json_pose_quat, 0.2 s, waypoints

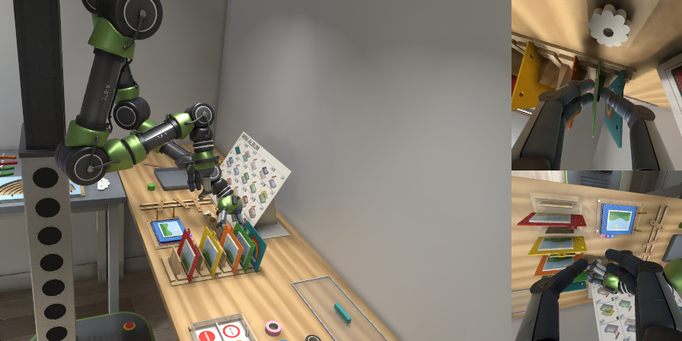R 301 -174 1036, 1 25 -97, -15 96 25, 25, tips 0 -22 146, 12 20 147, -12 21 147. L 437 -171 853, -15 -80 -58, 97 -2 -23, 7, tips 0 12 146, 12 -12 146, -12 -11 147. Base. Camera -90 -1306 1629, 42 82 -39, 91 -40 12
{"right": {"position": [0.301, -0.174, 1.036], "rotation": [0.016, -0.075, 0.989, 0.125], "gripper": 0.025, "thumb": [0.000, -0.022, 0.146], "index": [0.012, 0.020, 0.147], "middle": [-0.012, 0.021, 0.147]}, "left": {"position": [0.437, -0.171, 0.853], "rotation": [0.241, 0.598, 0.657, -0.390], "gripper": 0.007, "thumb": [0.000, 0.012, 0.146], "index": [0.012, -0.012, 0.146], "middle": [-0.012, -0.011, 0.147]}, "base": [0.000, 0.000, 0.000]}

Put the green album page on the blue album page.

{"right": {"position": [0.302, -0.174, 1.036], "index": [0.012, 0.021, 0.147]}, "left": {"gripper": 0.000, "thumb": [0.000, 0.007, 0.145], "index": [0.012, -0.008, 0.146], "middle": [-0.012, -0.007, 0.147]}}
